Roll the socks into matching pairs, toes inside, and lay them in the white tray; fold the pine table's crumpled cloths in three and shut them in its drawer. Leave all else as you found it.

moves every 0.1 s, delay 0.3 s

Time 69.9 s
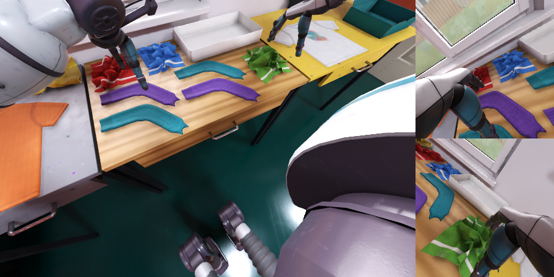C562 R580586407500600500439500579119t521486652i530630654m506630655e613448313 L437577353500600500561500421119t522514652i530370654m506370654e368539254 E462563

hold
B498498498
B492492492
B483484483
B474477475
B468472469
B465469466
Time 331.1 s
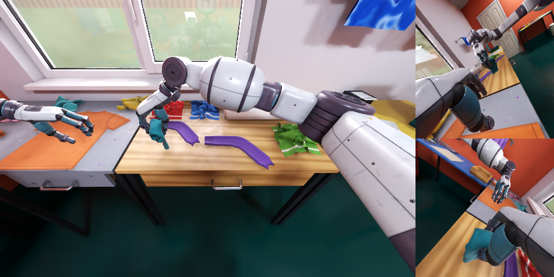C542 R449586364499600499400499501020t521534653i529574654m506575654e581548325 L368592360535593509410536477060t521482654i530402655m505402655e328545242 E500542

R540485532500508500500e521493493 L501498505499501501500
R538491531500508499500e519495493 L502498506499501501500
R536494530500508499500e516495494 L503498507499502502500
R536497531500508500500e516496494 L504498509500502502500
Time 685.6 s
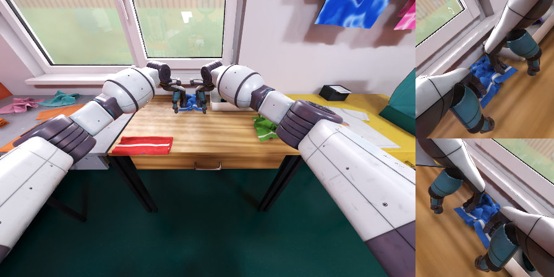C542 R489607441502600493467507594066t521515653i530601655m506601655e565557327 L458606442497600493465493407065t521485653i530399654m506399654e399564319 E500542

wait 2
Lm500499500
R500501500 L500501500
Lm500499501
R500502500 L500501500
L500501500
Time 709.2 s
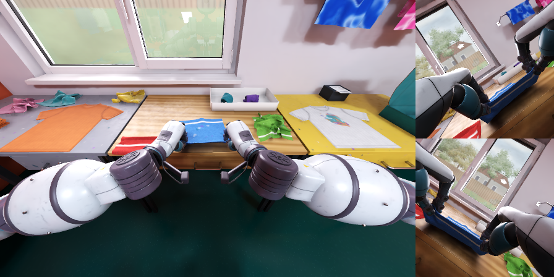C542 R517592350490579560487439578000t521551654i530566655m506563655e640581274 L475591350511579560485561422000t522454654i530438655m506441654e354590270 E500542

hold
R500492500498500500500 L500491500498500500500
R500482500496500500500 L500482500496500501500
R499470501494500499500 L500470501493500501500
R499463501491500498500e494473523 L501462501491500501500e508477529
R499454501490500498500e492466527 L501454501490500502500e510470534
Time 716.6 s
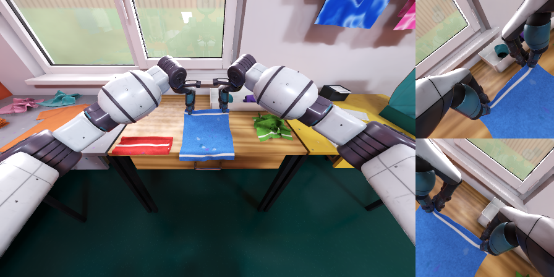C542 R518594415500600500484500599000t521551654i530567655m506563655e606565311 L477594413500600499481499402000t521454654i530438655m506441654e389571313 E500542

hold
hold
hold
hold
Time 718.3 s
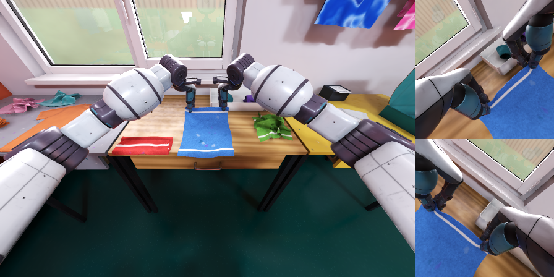C542 R518594420500600500484500599000t521551654i530567655m506563655e602565313 L477594420500600499481499402000t521454654i530438655m506441654e393570315 E500542

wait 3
R500503498501500500500 L500503497501500500500e496500498
R500507494502500500500 L500507494502500500500e492503495
R501509489503500501500 L499511490503500499500
R501509485505500501500 L499511486505500499500
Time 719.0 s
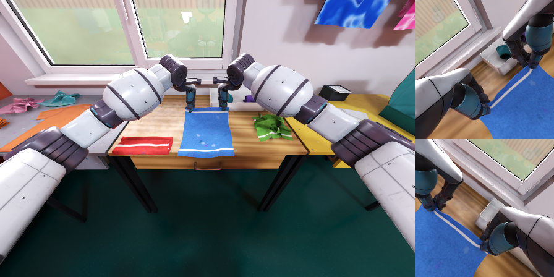C542 R518594420500600500484500599000t521551654i530567655m506563655e603565313 L477595419500600500481500402000t521454654i530438655m506441654e392570314 E500542

R500508480508500501500e521510485 L499510481508500499500
R500507475509500501500 L500508478509500498500
R500506473510500502500 L500507476510500498500
R500508472511500502500 L500507476511500498500
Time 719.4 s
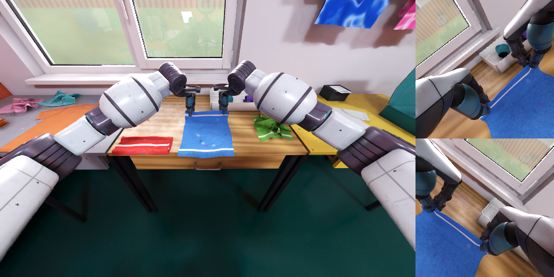C542 R518598414499600508484492598000t521551654i530567655m506563655e609569308 L477599414501600508481508402000t521454654i530438655m506441654e386574309 E500542

R501509473512500502500 L500509476512500498500e478515477
R501509474512500502500 L500508476512500498500
R500509474512500502500e519515477 L499507476512500498500
R500509473511500502500 L500507476511500498500
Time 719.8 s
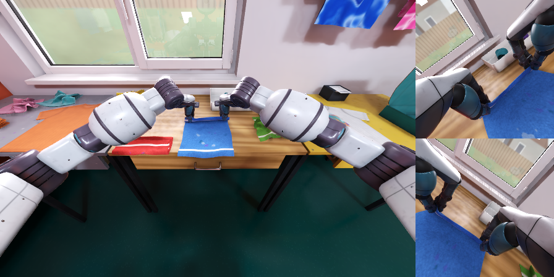C542 R518601404496597524484476596000t521551654i530567655m506563655e619576299 L477602405504597524482524405000t521454654i530438654m506441654e377581301 E500542

R500508473511500502500 L500507475511500498500
R501508474510500502500 L500507475510500499500
R500507476509500501500 L500506477509500499500
R500507479508500501500e510511483 L500505480508500499500e490510482
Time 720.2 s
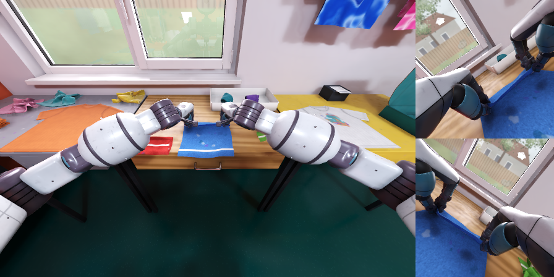C542 R518604394494592538485461591000t521551654i530566655m506563655e625581292 L477604396507592538483539409000t521454654i530439654m506441654e371587293 E500542

R500506483506500501500 L500504484506500499500
R500504488504500501500 L500503488504500499500
R500502494 L500502494
hold
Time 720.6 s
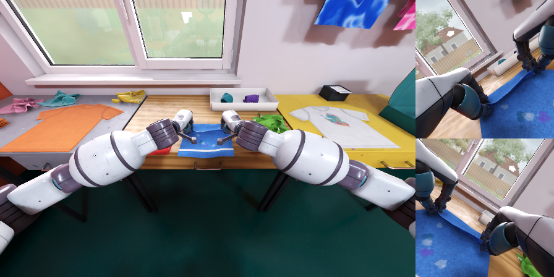C542 R518606385492586550486449585000t521551654i530566655m506563655e629588283 L477606387509586550484550415000t521455654i530439654m506441654e366593284 E500542

L500500500
hold
hold
R500498502t502512496 L501498500t501485496
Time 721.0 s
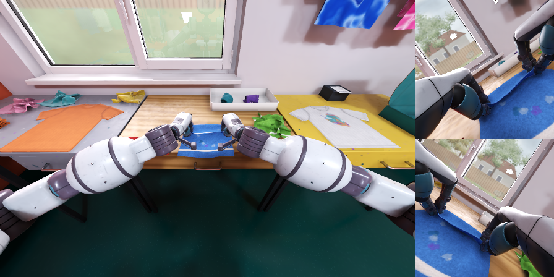C542 R518607383491585552487447584000t521551654i530566655m506563655e631589280 L477607385510585552485552416000t521455654i530439654m506441654e365594282 E500542

R499497503t501504498i500498499m500501499 L501496499t501492497i500499500m500495500
R499496502t501490500i500511500m500514500 L501496498t500505498i500486502m500485500
R499496500t501481500i500516500m500520500 L501496497t500513499i500477501m500481501
R499496497501500500500t501480500i500519500m500518500 L501496496501500500500t501516499i500477499m500479501
R499496494502500500500t500487499i500511499m500511499 L501496494502500500500t500511500i500486499
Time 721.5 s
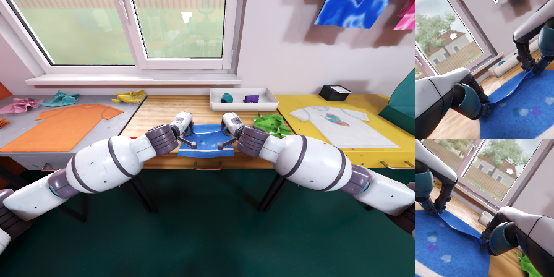C542 R518606384492585552487447584000t521551654i530566655m506563655e630589281 L477606385510585552485552416000t521455655i530439654m506440654e365594282 E500542

R500496492502500500500 L501497493502500500500
R500495492t500499500m500502500 L500495492
R500495491501500500500 L500494491501500500500
R500495491 L500494491501500500500
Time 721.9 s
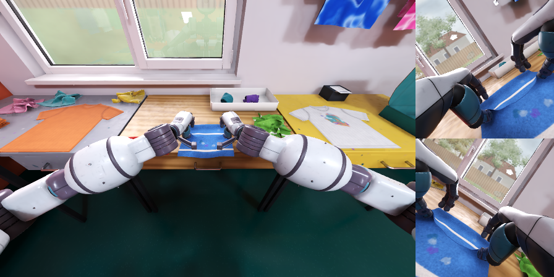C542 R518605382492584553487446583033t522531653i530585654m506584654e631589280 L477604383510584553485554417033t521469653i530415655m506416654e365594281 E500542

R500496494501500500500 L500497494
hold
R500500500 L500500500
hold
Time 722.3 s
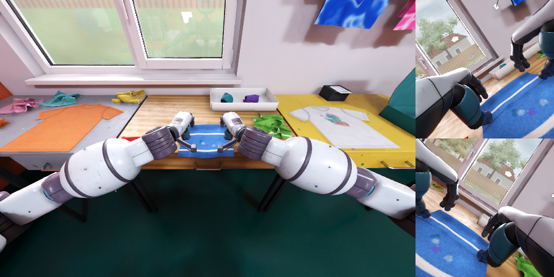C542 R518603379491583555487445582035t522530653i530586654m506585654e632589279 L477602379510583554485555418035t521470653i530414655m506415654e364595280 E500542

R500499499t500498500i500502501m500502500 L500499499t500502500i500499500m500498500
R498496492t500495500i500505501m500505500e502496500 L499496492t500505500i500495500m500494500e495497499
R496492484t500491500i500508500m500509500e503497499 L497492484501500500500t500508500i500492500m500491500e491495495
R495489474502500501500t500489500i500510500m500510500e504500496 L496489473502500499500t500510500i500490500m500490500e488496489
R495490465503500501500t500489500i500511500m500511500e505503492 L496489464503500499500t500511500i500489500m500489500e487498484
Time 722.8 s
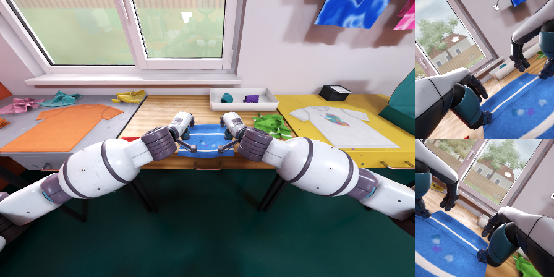C542 R518602378491583555487444582037t522530653i530587655m505587655e632589279 L477601379510583554485555418036t521470653i530414655m506414654e363594280 E500542

R497496455504500500500t500492500e508507485 L498496454504500500500e486503479
R498503448505500500500e509512479 L500503448505500500500m500496500e487508473
R499513449506500501500e509517473 L500513449506500499500e488514468
R500520457508500501500e508520470 L500520456508500498500e491518466
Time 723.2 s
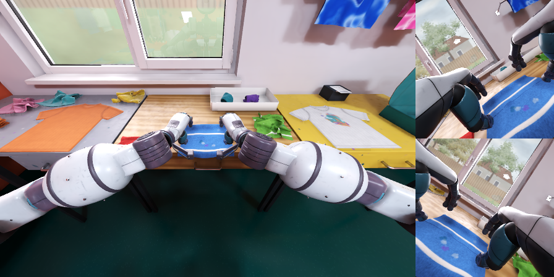C542 R516598368490582557487442581058t521519653i530597655m505597655e633589277 L476597369511582557485558420057t521480653i530403655m506403655e359593276 E500542

R500529475510500502500e506522470 L500529474510500499500e494520467
R500534492511500502500e502521473 L500534492511500499500e498520471
R501534502510500501500e500518479 L500534503510500499500e501517477
R501529504508500501500e499514484 L500529504508500499500
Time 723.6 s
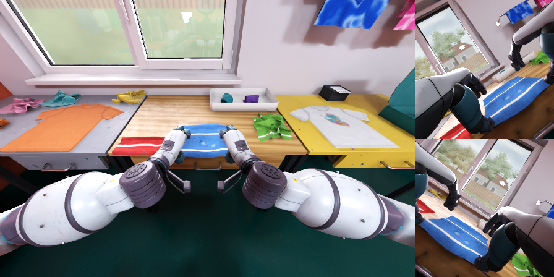C542 R515603347489575566488433574066t521515653i530601655m505601655e638597263 L475602347512575565487567427065t521485653i530399655m506399655e353600260 E500542

R500517503 L500517502
R500506501
hold
hold
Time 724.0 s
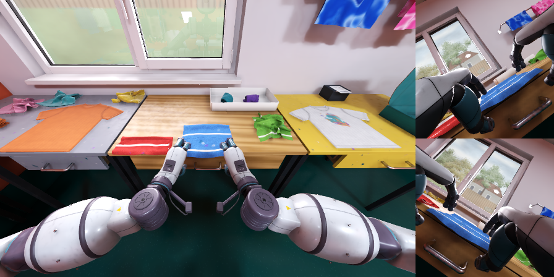C542 R515614347488566574490425565066t521515653i530601655m505601655e637603257 L475613348513566574488575435066t521485653i530399655m506399655e354605253 E500542

R500501506 L500501506
R499501512 L501501512
R499502515 L501502515
R499502514 L500502514
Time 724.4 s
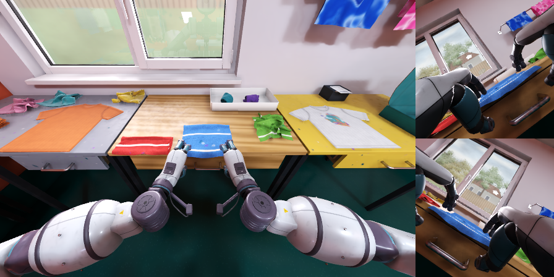C542 R515616349488565575490424564066t521515653i530601655m505601655e637603257 L475615349513565575488576436066t521485653i530399655m506399655e354606253 E500542

R499502513 L500502513
R499502512 L501502512501501499500
R500502508e498498505 L500501508
L500501503500500500500
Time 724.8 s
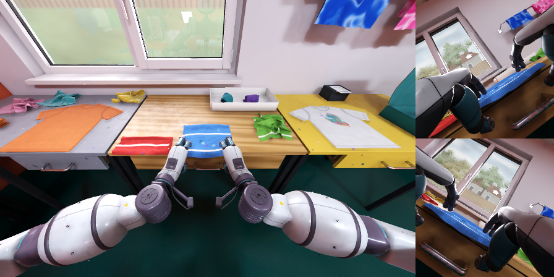C542 R515616354488565575490424564066t521515653i530601655m505601655e635604259 L475616355513565575488576436066t521485653i530399655m506399655e356606255 E500542

R500499500 L500499500
hold
hold
hold
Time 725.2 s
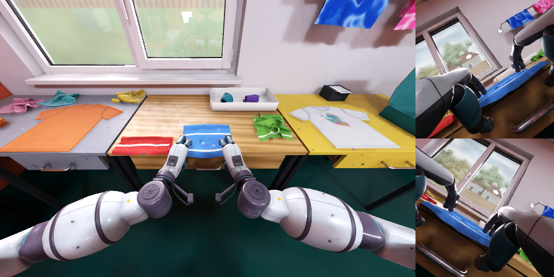C542 R515617356488565575490424564066t521515653i530601655m505601655e635603260 L476616357514565575488576436066t521485653i530399655m506399655e356607256 E500542

Rt500506500i500497500m500496500 Lt500495500i500503500m500504500
R500499499t500508500i500495500m500495500 L500499499t500494500i500505500m500505500
R500498498m500495500 L500498498t500494500m500505500
R500498498t500504500i500495500m500495500 L500498498t500496500i500505500m500505500
R501498499t500503500i500495500m500495500 L500498499t500497500i500505500m500505500
R501498499t500503500i500494500m500495500 L499498499t500497500i500506500m500505500
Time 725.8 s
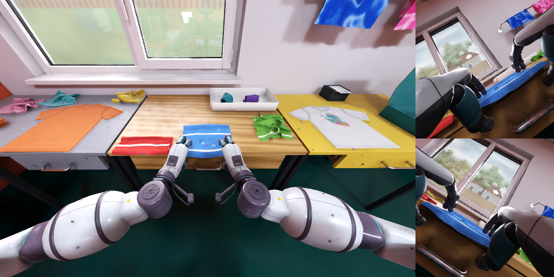C542 R515617356488565575490424564059t522519653i530599655m505598655e635603260 L476616357514565575488576436059t521481653i530402655m506402655e356607256 E500542

R500498498t500504500i500494500m500495500 L499498499t500497500i500506500m500505500e498496502
R500498498t500504500i500494500m500495500 L499498498t500497500i500506500m500505500
R500498498t500504500i500494500m500495500 L500498498t500497500i500506500m500505500
R501498499t500504500i500494500m500495500 L500498498t500496500i500506500m500505500
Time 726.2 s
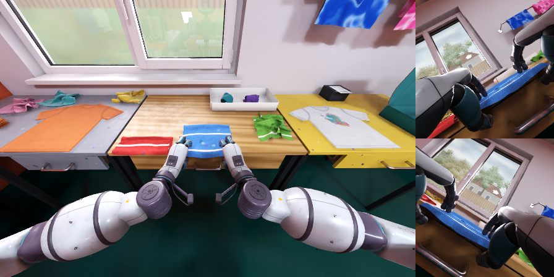C542 R515616356488565575490424564047t522524653i530591655m506591655e635603260 L475615356514565575488576436047t521477653i530409655m506409655e356606256 E500542

R501497498t500505500i500494500m500495500 L500497498t500496500i500506500m500505500
R500497498t500505500i500494500m500495500 L499497498t500496500i500506500m500505500
R500497498t500505500i500494500m500495500 L499498498t500496500i500506500m500505500
R500497498t500505500i500494500m500495500 L500498498t500496500i500506500m500505500
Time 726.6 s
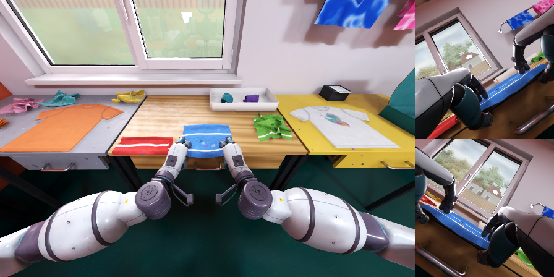C542 R515615355488565575490424564035t522529654i530584655m506585655e636603260 L475614355514565575488576436037t521473653i530416655m506415655e355605256 E500542

R500497498t499505500i500494500m500495500 L500498498t500496500i500506500m500505500
R500498498t499505500i500494500m500495500 L500497498t500496500i500507500m500505500
R500498498t500506500i500493500m500495500 L499498498t500495500i500507500m500505500
R500498497t500506500i500493500m500495500 L499498497t500495500i500507499m500505500
